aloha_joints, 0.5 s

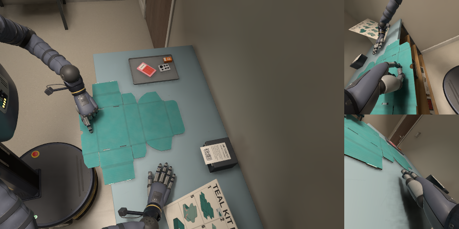R joints 25 44 -31 64 112 -54 -89, 565 -304 828, 22 28 -93, 45 82 35, 30, tips 56 104 74, 27 143 97, 4 154 102, -17 145 98, -39 121 88. L joints 7 40 -46 126 42 -58 -15, 324 54 863, 3 -8 -100, -35 93 -8, 0, tips 33 -78 95, 29 -110 121, 6 -40 64, -10 -38 59, -22 -38 55. Torso joints 778. Camera 429 -511 1873, 24 45 -86, 96 -25 14
[0.125, 0.693, -0.809, 2.202, 0.733, -1.010, -0.262, 0.00, 0.033, -0.078, 0.095, 0.029, -0.110, 0.121, 0.006, -0.040, 0.064, -0.010, -0.038, 0.059, -0.022, -0.038, 0.055, 0.444, 0.760, -0.542, 1.108, 1.951, -0.950, -1.546, 0.31, 0.056, 0.104, 0.074, 0.027, 0.143, 0.097, 0.004, 0.154, 0.102, -0.017, 0.145, 0.098, -0.039, 0.121, 0.088, 0.778]

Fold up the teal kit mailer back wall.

[0.117, 0.690, -0.817, 2.165, 0.735, -0.975, -0.285, 0.00, 0.033, -0.077, 0.095, 0.028, -0.110, 0.121, 0.006, -0.040, 0.063, -0.010, -0.038, 0.059, -0.022, -0.038, 0.055, 0.486, 0.659, -0.544, 0.980, 2.022, -1.037, -1.707, 0.31, 0.056, 0.104, 0.075, 0.027, 0.143, 0.097, 0.004, 0.153, 0.102, -0.017, 0.145, 0.098, -0.040, 0.123, 0.085, 0.778]
